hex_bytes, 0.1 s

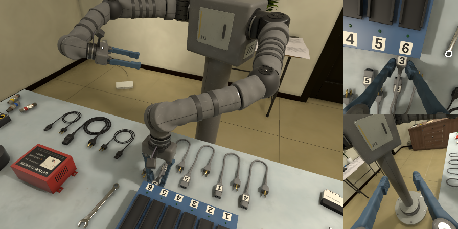R -141 378 858, 93 28 23, 19 17 -97, 60. L -34 620 432, -6 99 -15, -93 -1 36, 24. Camera 667, 2 61 79, 100 -3 0

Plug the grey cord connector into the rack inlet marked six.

80080080080080080083480F800805800800800FF2
